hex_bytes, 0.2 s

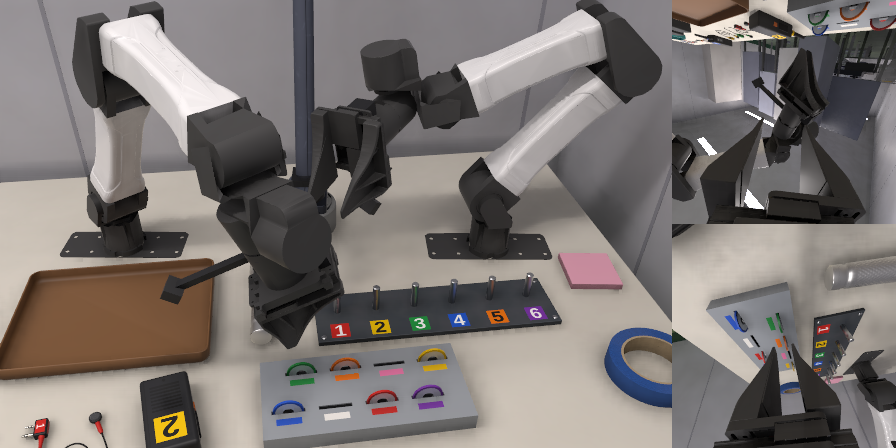R -60 534 526, 39 92 8, -13 -3 99, 20. L -11 439 659, -54 12 -83, 83 -9 -55, 51. Camera 627, 0 58 81, 100 1 0

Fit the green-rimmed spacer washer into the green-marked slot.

8287F469482C7EF808BBB800800800800800800538
